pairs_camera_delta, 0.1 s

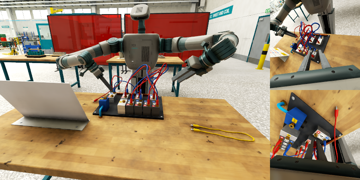R -175 -15 1006, 52 71 47, -37 -30 88, 13. L 228 -57 769, -49 41 77, 86 11 49, 34. Base. Camera 1327, 0 -93 -36

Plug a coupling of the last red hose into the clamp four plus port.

R: position x=+1 y=+14 z=+6 rotation rx=+1.4 ry=+0.7 rz=+1.0 grip=-13 | L: position x=+0 y=+0 z=+0 | base forward=+0 left=+0 turn_left=+0.0
